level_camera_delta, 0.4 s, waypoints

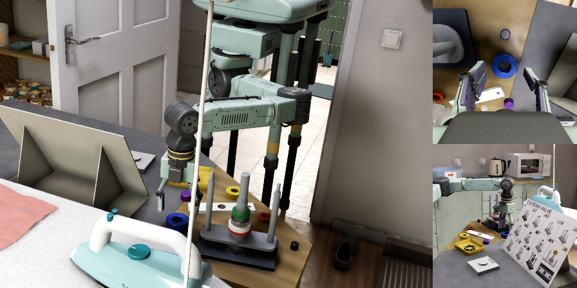R -40 704 1084, 0 100 0, -98 0 22, 75. Camera 760, 3 43 90, 100 -8 0

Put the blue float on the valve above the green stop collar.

R500536501
